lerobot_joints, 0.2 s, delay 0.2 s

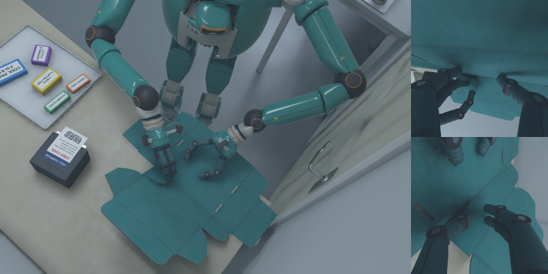R joints 56 26 -39 89 36 -55 10, 618 18 895, 61 50 -61, 42 46 79, 13, tips 0 -15 146, 12 15 147, -12 15 147. L joints 71 62 -82 107 23 -22 -21, 559 99 871, 61 -56 -56, 60 79 -12, 57, tips 0 38 145, 12 -36 146, -12 -36 146. Torso joints 473. Base. Camera 1000 54 1963, -45 4 -89, -25 95 17
{"right_j1.pos": 55.8, "right_j2.pos": 25.8, "right_j3.pos": -39.0, "right_j4.pos": 89.1, "right_j5.pos": 35.8, "right_j6.pos": -54.9, "right_j7.pos": 10.5, "right_grip.pos": 10, "right_thumb_x.pos": 0.0, "right_thumb_y.pos": -15.4, "right_thumb_z.pos": 145.5, "right_index_x.pos": 11.5, "right_index_y.pos": 14.6, "right_index_z.pos": 147.1, "right_middle_x.pos": -11.5, "right_middle_y.pos": 14.8, "right_middle_z.pos": 147.0, "left_j1.pos": 70.7, "left_j2.pos": 62.0, "left_j3.pos": -81.8, "left_j4.pos": 106.5, "left_j5.pos": 23.1, "left_j6.pos": -22.1, "left_j7.pos": -20.9, "left_grip.pos": 45, "left_thumb_x.pos": 0.0, "left_thumb_y.pos": 37.6, "left_thumb_z.pos": 144.8, "left_index_x.pos": 11.5, "left_index_y.pos": -36.0, "left_index_z.pos": 146.2, "left_middle_x.pos": -11.5, "left_middle_y.pos": -36.5, "left_middle_z.pos": 146.2, "t1.pos": 472.7, "forward.pos": 0.0, "left.pos": 0.0, "turn_left.pos": 0.0}

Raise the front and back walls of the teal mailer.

{"right_j1.pos": 59.8, "right_j2.pos": 23.2, "right_j3.pos": -39.8, "right_j4.pos": 91.1, "right_j5.pos": 38.4, "right_j6.pos": -64.2, "right_j7.pos": 12.9, "right_grip.pos": 11, "right_thumb_x.pos": 0.0, "right_thumb_y.pos": -15.6, "right_thumb_z.pos": 145.6, "right_index_x.pos": 11.5, "right_index_y.pos": 15.3, "right_index_z.pos": 146.7, "right_middle_x.pos": -11.5, "right_middle_y.pos": 14.7, "right_middle_z.pos": 147.1, "left_j1.pos": 79.7, "left_j2.pos": 64.0, "left_j3.pos": -90.0, "left_j4.pos": 106.9, "left_j5.pos": 33.2, "left_j6.pos": -20.5, "left_j7.pos": -23.9, "left_grip.pos": 46, "left_thumb_x.pos": 0.0, "left_thumb_y.pos": 38.4, "left_thumb_z.pos": 145.3, "left_index_x.pos": 11.5, "left_index_y.pos": -37.0, "left_index_z.pos": 146.4, "left_middle_x.pos": -11.5, "left_middle_y.pos": -36.3, "left_middle_z.pos": 146.2, "t1.pos": 472.2, "forward.pos": 0.0, "left.pos": 0.0, "turn_left.pos": 0.0}
